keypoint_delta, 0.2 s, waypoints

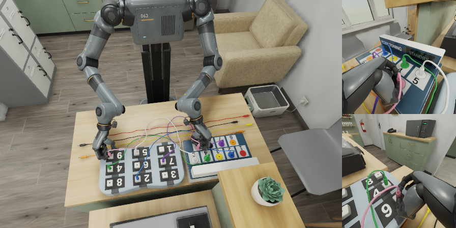R -272 866 316, 41 83 -38, -77 9 -63, 0, tips 17 34 107, 25 57 109, 6 45 63, -14 43 56. L 164 874 368, -24 88 -42, -93 -7 37, 0, tips 15 -34 107, 25 -56 109, 6 -45 63, -14 -43 57. Base. Camera 945, 2 84 54, 100 -3 0

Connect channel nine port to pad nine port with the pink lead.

R499497499494503499501502505t503517491i499483489m500500500r500499501 L498498500504501498495500502t504482491i499517489m500500500r500500500 B500500499
